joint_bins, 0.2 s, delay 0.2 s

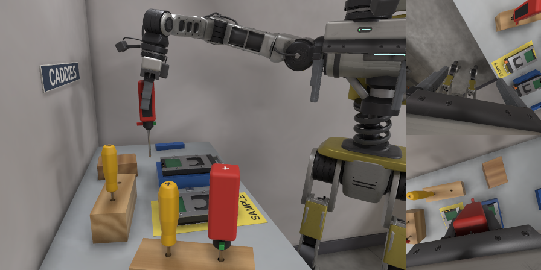R joints -6 105 4 93 95 -80 52, 394 -541 255, 13 -14 -98, -74 -68 0, 42. L joints 111 5 -91 84 -70 93 -100, 401 -53 316, 0 0 -100, 0 -100 0, 110. Torso joints 441. Base. Camera 914 -29 376, -81 -51 -28, -54 84 2

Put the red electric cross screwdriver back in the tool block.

81 158 151 94 155 141 121 3 128 128 128 129 128 128 128 255 128 128 128 128
